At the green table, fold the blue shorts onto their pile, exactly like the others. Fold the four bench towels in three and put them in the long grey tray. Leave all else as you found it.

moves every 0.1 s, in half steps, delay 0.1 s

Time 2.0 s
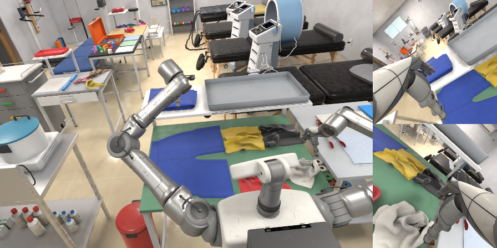C534 R638715488500600500496500600104t509490633i525612635m507613635r489613631e698670399 L475633509499599513504513401104t509510633i525388635m507387635r489387631e423644434

L443442539506500499500
L442444548
L448454545505498502500
L457466537505498502500
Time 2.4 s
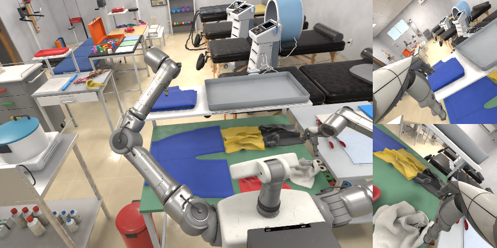C534 R638715488500600500496500600104t509490633i525612635m507613635r489613631e698670399 L463622519500599515504515401104t509510633i525388635m506387635r489387631e428640436

L474480520
L488492508
L497498499503500501500
hold
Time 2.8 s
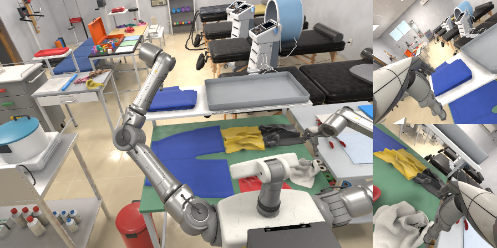C534 R638715488500600500496500600104t509490633i525612635m507613635r489613631e698670399 L460620522499599517504517402104t509510633i525388635m507387635r489387631e430639437

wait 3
L498498496
hold
hold
L498498496
R497498497
R491498495501502506500
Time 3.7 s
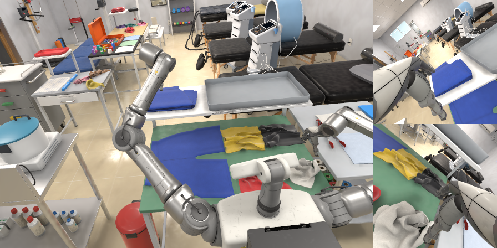C534 R638715488500600500496500600104t509490633i525612635m507613635r489613631e698671399 L460619522499599517504517402104t509510633i525388635m507387635r489387631e430639437

R479498492498506514500
R466498489495510524500
R452498486494516536500e499504503
R443494484490520546500
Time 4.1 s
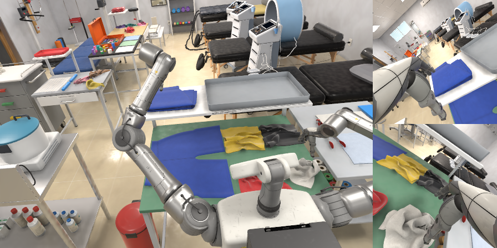C534 R631715487483599498503503600104t509490633i525612635m507613635r489613631e698671398 L460619522499599517504517402104t509510633i525388635m507387635r489387631e430639437

R432486480485526555500e500500500
R425480479480532564500
R421472480473538573500e501500497
R423462484468544580500e501504497
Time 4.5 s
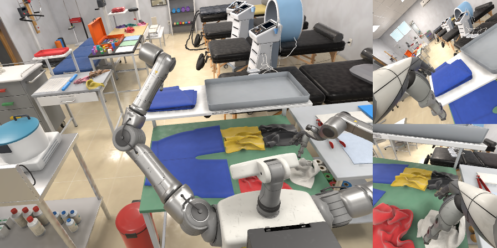C534 R614711483441581494520522595104t509490633i525612635m506613635r489613631e698670398 L460619521499599517504517402104t509510633i525388635m507387635r489387631e430639437

R427450489459550586500e501504497
R437442495450556590500e502500495
R450438507442560596500e500500496
R467436519434564597500e502502495
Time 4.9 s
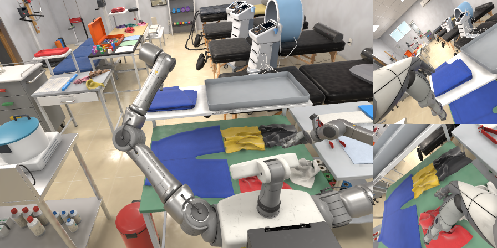C534 R599697483404528507525568569104t509490633i525612635m506613635r489613631e698669396 L460619522499599517504517402104t509510633i525388635m507387635r489387631e430639437

R488440532425568601500
R505446541419570604500
R522454549416572607500
R535458559414574611500
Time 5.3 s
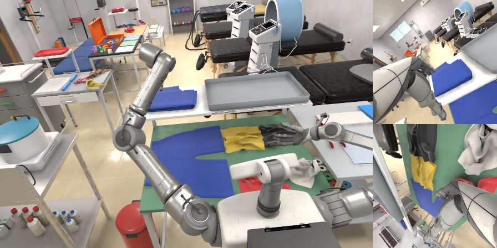C534 R599684494421476556480597515104t509490633i525612635m506613635r489613631e698670395 L460619522499599517504517402104t509510633i525388635m507387635r489387631e430639437

R546464563412574618500
R554472561413574624500
R559494555416572625500
R560520546416572621500
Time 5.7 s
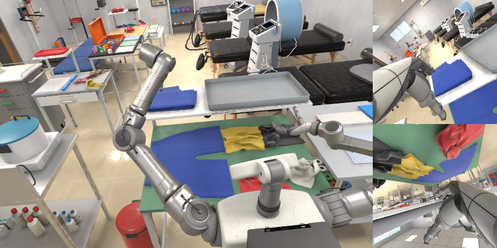C534 R613679509486486598411545494104t509490633i525612635m506613635r489613631e699672396 L460619522499599517504517402104t509510633i525388635m507387635r489387631e430639437

R555548530416568612500
R547570512419566604500
R534584493424564591500
R526590480428562578500e500528520
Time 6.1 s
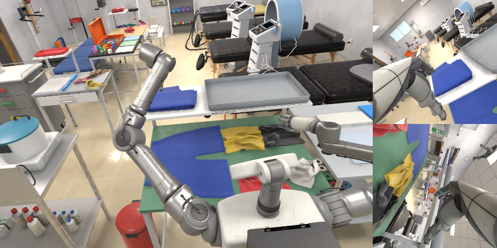C534 R625695512521548585409479535104t509490633i525612635m506613635r489613631e699676399 L460619522499599517504517402104t509510633i525388635m507387635r489387631e430639437

R517588469433558567500e501526517
R509582461439552556500e500522515
R503572457448546545500
R501560458456538533500
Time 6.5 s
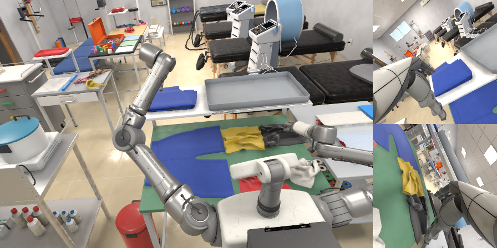C534 R627715504517587546443471577104t509490633i525612635m506613635r489613631e699680401 L460619522499599517504517402104t509510633i525388635m507387635r489387631e430639437

R499546463463532525500
R498534470472524517500
R497522479483516510500
R499508487491508504500
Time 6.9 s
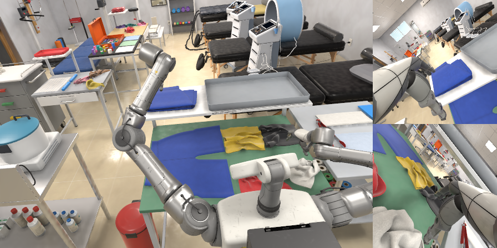C534 R627723497510597524462482591104t509490633i525612635m506613635r489613631e698681403 L460619522499599517504517402104t509510633i525388635m507387635r489387631e430639437

R499500494
hold
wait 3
R498496496
hold
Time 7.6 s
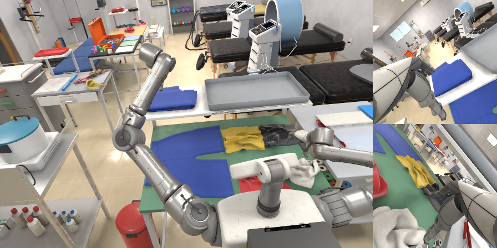C534 R627723496510597522463483591104t509490633i525612635m506613635r489613631e698681403 L460619522499599517504517402104t509510633i525388635m507387635r489387631e430639437

hold
hold
B501502500
B504511500
B509523500
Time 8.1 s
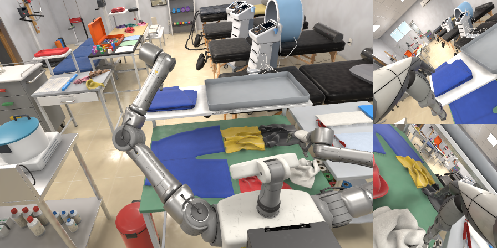C534 R626723497509597522463483591104t509490633i525612635m506613635r489613631e697681403 L460619522499598517504517402104t509510633i525388635m507387635r489387631e428639437

B513535500
B517546500
B520554500
B522557500
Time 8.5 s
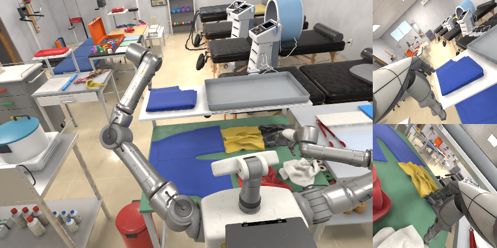C534 R606723503510597522463483591104t509490633i525612635m506613635r489613631e678681410 L439620528499599517504517402104t509510633i525388635m507387635r489387631e409639443

B522559500
B521557499
B519552499
B516543500
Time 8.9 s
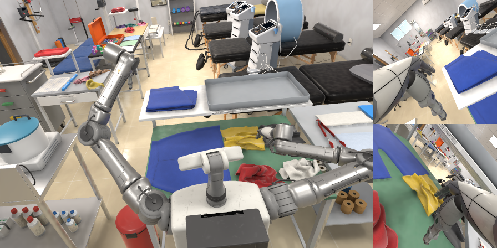C534 R582723511510597522463483591104t509490633i525612635m506613635r489613631e654681417 L415620536499599517504517402104t509510633i525388635m507387635r489387631e385639452

B513534501
B508521500
B503509500
hold
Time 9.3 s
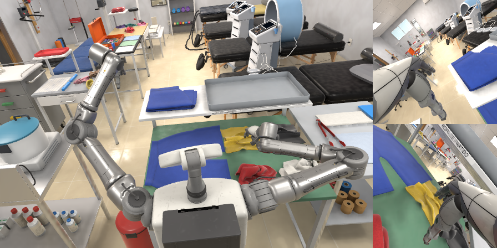C534 R571723514510597522463483591104t509490633i525612635m506613635r489613631e644680420 L405620540500599517504517402104t509510633i525388635m506387635r489387631e375639455

L508494494
hold
hold
R489498500502500499500t500502501i500498501m500498500r500498500 L492514482501502502500t500498501i500502501m500502500r500502500
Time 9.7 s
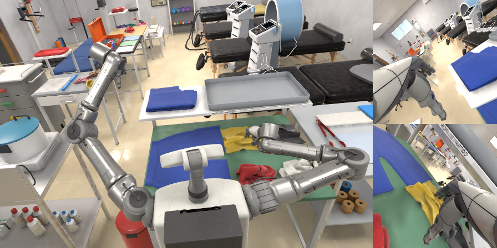C534 R572723514510597522463483591104t509490633i525612635m506613635r489613631e644681421 L406619539499599517504517402104t509510633i525388635m507387635r489387631e375639455

R482496499503498497500t501505501i500495501m500494500r500494500 L493528459502504504500t501495501i500505501m500506500r500506500
R473494499505498496500t501508500i500492500m500491500r500491500 L488544440502506505500t501492500i500508500m500509500r500509500
R466494502505498496500t502509500i500492499m500490500r500490500 L486558430501508506500t502491500i500508499m500510500r500510500
R463496506506496495500t502510500m500490500r500490500 L487568427501508506500t502490500m500510500r500510500
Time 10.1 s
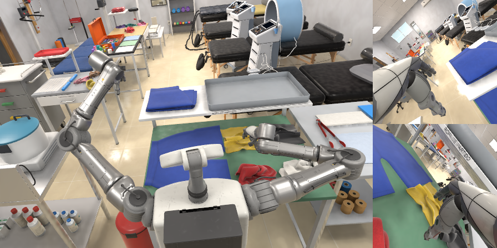C534 R567723515512596525461481590088t510499634i525602636m506603635r489603631e643686426 L404628529496598519499519402087t510501634i525398636m506397635r489396631e364646447

R463496506506496495500t502510500i500495499m500490500r500490500 L491572430501508506500t502490500i500505499m500510500r500510500
R464498503506498495500t502510500i500493500m500490500r500490500 L494574437501508506500t502490500i500507500m500510500r500510500
R464496503506498495500t502510500i500490500m500489500r500490500 L497574444501510506500t502490500i500510500m500511500r500510500e455526433
R465498505506496493500t501509500i500489500m500495500r500495500 L500578456501510506500t501491500i500511500m500505500r500505500
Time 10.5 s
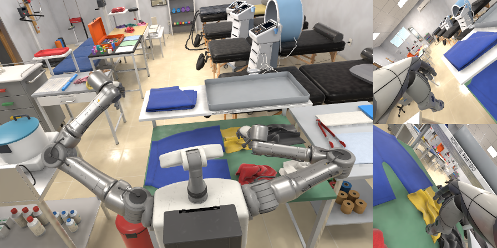C534 R560722516515594530459479588064t512512634i525593635m506590635r489590631e640693435 L403644516491597522492521403063t512488634i525407635m506410635r489410631e352653432

R464498507506496493500t501504500i500495500m500495500r500495500 L500580465501510506500t501496500i500505500m500505500r500505500
R464500507506498495500t500503500i500495500m500496500r500496500 L502582475501510508500t500497500i500505500m500504500r500504500
R465500505506498495500t500502500i500498500m500498500 L506584480504512509500t500498500i500502500m500502500
R467500504506496495500t501511499i500493500m500497500 L512588484506514508500t501489499i500507500m500503500
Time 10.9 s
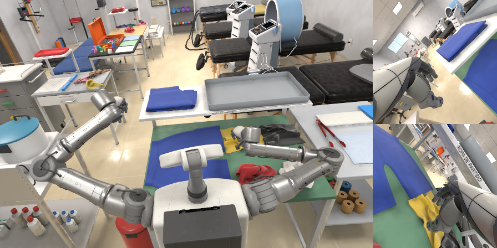C534 R552722518518592534456477587052t513517634i525585635m506585635r489585631e635699444 L403662511487596525483523404052t513483634i525415635m506416635r489415631e346658420

R467498504506496495500t500501500i500498500m500499500 L515590485506516508500t500499500i500502500m500501500
R466498507506498495500 L520592487506516508500
R467500508506498495500 L522594490508514508500
R465500509506498495500 L523594492508514508500
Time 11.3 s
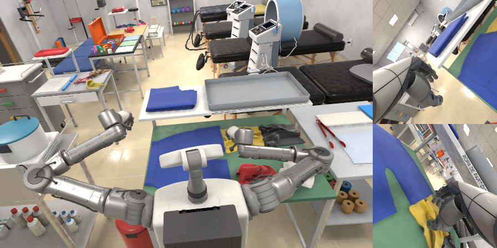C534 R545722520521590539453474584048t513519634i525583635m506583635r489584631e629703452 L407681509483593531472526408048t513481634i525417635m506417635r489416631e342662412

R466500507506498495500 L523586492506514508500
R476498504505498498500 L517558494505510506500
R487500501504498498500 L510532498503506503500
R494498501 L512516501501504502500e496534521
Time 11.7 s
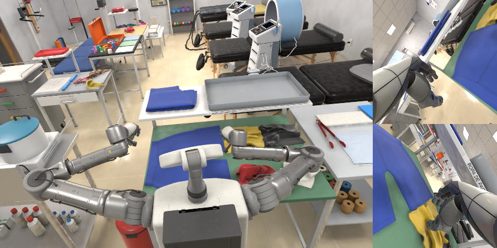C534 R540722522522588542451473583049t513518634i525583635m506583635r489584631e624706457 L410695508481591536464528411049t513482634i525417635m506417635r489416631e341666411

R494498501502500499500 L514514502502504504500e495574542
R492500501502500499500 L507514501e496610550
R492500501e494504507 L511510504503504503500e511658574
R492498501502498499500e494500507 L512508503506506504500e546710604
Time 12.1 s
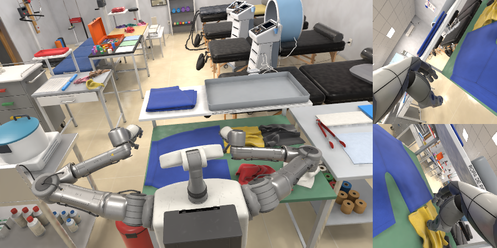C534 R538722522523587543451472582049t513518634i525583635m506583635r489584631e623707459 L412698509481590539460529413049t513482634i525417635m506417635r489416631e341688422

R492498501 L499514498503500501500e585736613
R494500501502500499500 L494518496501498502500e611706602
R494500501 L499518498e627658592
R486500504504498498500 L512530501501504506500e625626569
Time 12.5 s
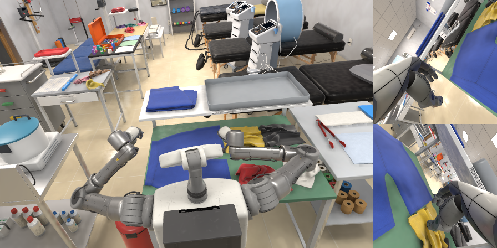C534 R536722523523587544450471582049t513518634i525583635m506583635r489584631e621708460 L412701509482589541460531414049t513482634i525417635m506417635r489416631e362731441

R472502510507498497500 L524556514504508509500
R457502517510498498500 L531574526509512511500
R450502520510496498500 L533580534512514512500
R454502520507496497500 L532572536511512510500e529558463
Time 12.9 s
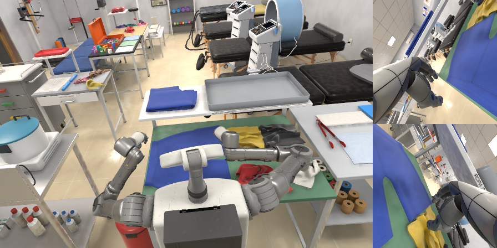C534 R528723527524583550448468579049t513518634i525583635m506583635r489584631e614712466 L417715515480586547451533419049t513482634i525417635m506417635r489416631e373748439

R465504515507498497500 L527556532508510508500e535550476
R478502510 L520534520506508504500e527534486
R490500502 L512514508
L504502500
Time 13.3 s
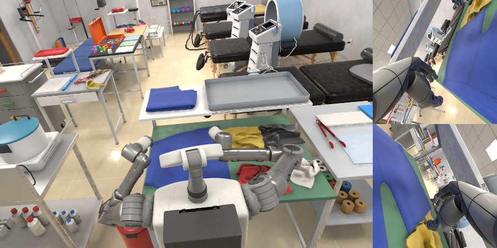C534 R523724530525582552447466578049t513518634i525583635m506583635r489584631e608713470 L421724520479583551446534423049t513482634i525417635m506417635r489416631e378756435

hold
hold
R499502498 L500502500
R499514498e502512499 L500514500e500516500
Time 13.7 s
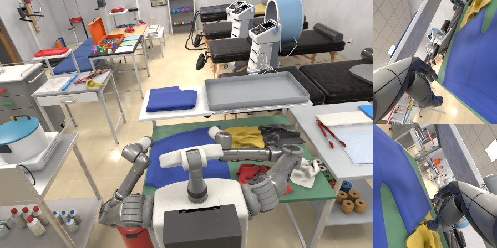C534 R523724530525582552447466578049t513518634i525583635m506583635r489584631e608714470 L421724520479583552446534423049t513482634i525417635m506417635r489416631e378756435

R501530497e502530499 L501530497e501532502
R502544499e501546497 L501544497e502546499
R500552500e501552497 L502552499e501550493
R499550498e501548497 L499548498e502548495
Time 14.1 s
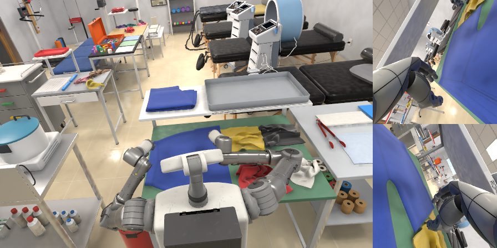C534 R523733530525582552447466578049t513518634i525583635m506583635r489584631e609722470 L421733520480583552446534423049t513482634i525417635m506417635r489416631e378764434

R500542496e500544500 L499540498e500542500
R501534497e500540500 L501534497e500540504
R501524497e499532503 L502524499e499532512
R500510500 Le500516511
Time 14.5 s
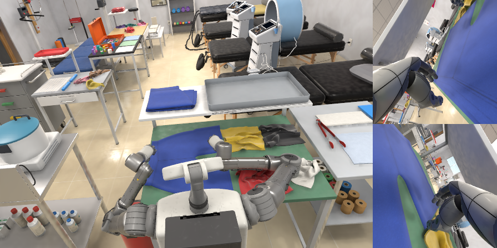C534 R523741529525582552447466578049t513518634i525583635m506583635r489584631e609730470 L421741520480583552446534423049t513482634i525417635m506417635r489416631e378773434

hold
hold
hold
R501500497
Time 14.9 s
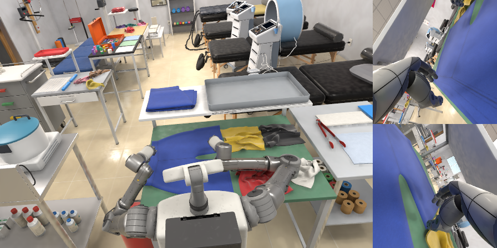C534 R523741530525582552447466578049t513518634i525583635m506583635r489584631e609730470 L421741520480583552446534423049t513482634i525417635m506417635r489416631e378773435

Le488492497
Le448462486
Le414428479
R499498498 Le404410477
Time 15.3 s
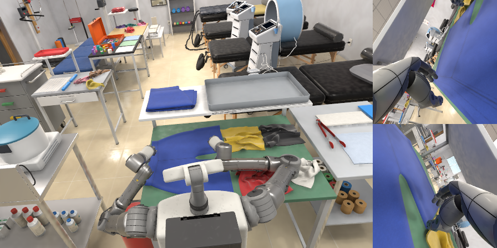C534 R523741529525582552447466578049t513518634i525583635m506583635r489584631e609730470 L421741520479583551446534423049t513482634i525417635m506417635r489416631e368765433

Le413400477
Le423394480
Le435392481
Le445390485
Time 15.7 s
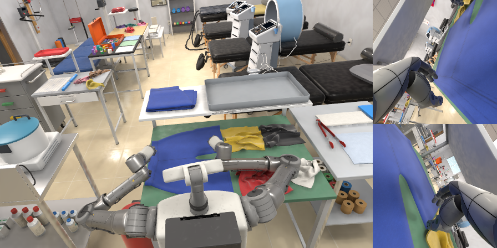C534 R523741529525582552447466578049t513518634i525583635m506583635r489584631e609731470 L421741520479583552446534423049t513482634i525417635m506417635r489416631e352743429

Le455390487
Le465392489
Le474400492
Le486408498
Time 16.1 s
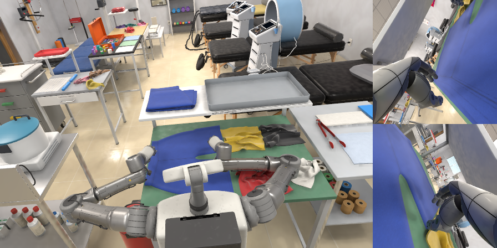C534 R523741530525581552447466578049t513518634i525583635m506583635r489584631e609730470 L421741520479583552446534423049t513482634i525417635m506417635r489416631e344721427

Le491414500
Le494420501
Le500428500
Le503434503
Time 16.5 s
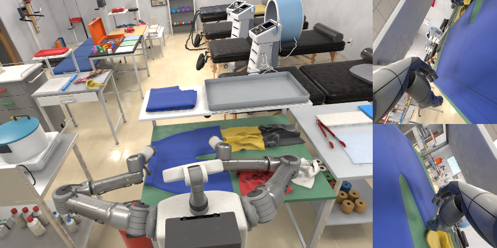C534 R523741530525581552447466578049t513518634i525583635m506583635r489584631e608731470 L421741520479583552446534423049t513482634i525417635m506417635r489416631e343704427

hold
hold
hold
hold
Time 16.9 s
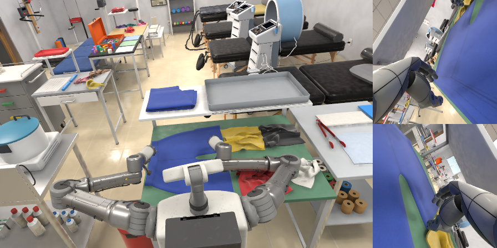C534 R523741530525582552447466578049t513518634i525583635m506583635r489584631e609730470 L421741520479583552446534423049t513482634i525417635m506417635r489416631e343699427

L501498497
Re508474503
Re516440506
Re518420505 Le503494503
R501498497500498500500e515412504
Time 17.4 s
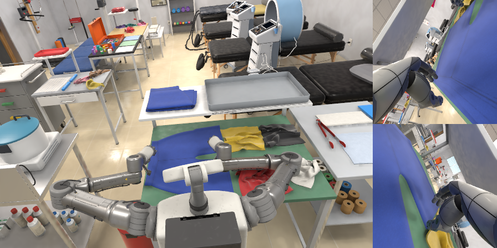C534 R523741530525581553447466578049t513518634i525583635m506583635r489584631e611720471 L421741520480583552446534423049t513482634i525417635m506417635r489416631e343699426

Re512418501
Re505422502
Re503442503
R502498499
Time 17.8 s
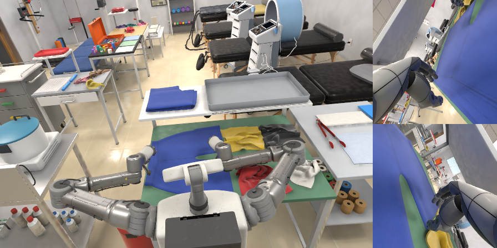C534 R523741529525581553446466577049t513518634i525583635m506583635r489584631e612704472 L421741520480583552446534423049t513482634i525417635m506417635r489416631e343698426

hold
hold
hold
R500500515 L500500511
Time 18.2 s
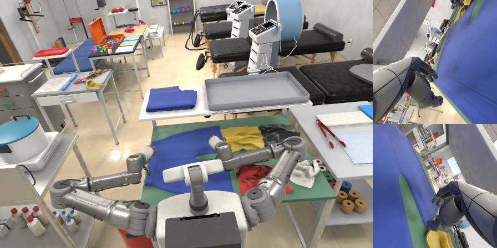C534 R523741530524581553446466577049t513518634i525583635m506583635r489584631e613704472 L421741520480583552446534423049t513482634i525417635m506417635r489416631e343699426

R498502534 L502500525
R497504556499500498500e487498515 L503502540499500503500
R497504571e481498515 L503502551
R495502577498500501500e479498521 L503504556499500503500
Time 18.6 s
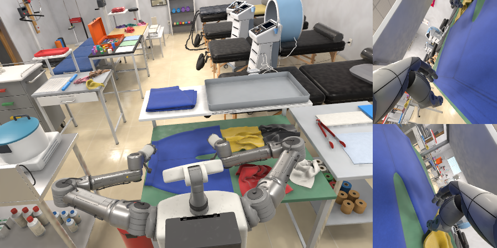C534 R522742539525581552446467578049t513518634i525583635m506583635r489584631e610703474 L421742526479583551445533423049t513482634i525417635m506417635r489416631e345700432

R494502579498500501500e474504520 L503504556
R494502579e472502521 L502502554498500501500
R495506577499498498500 L502504554498500501500
R495500562 L502500545
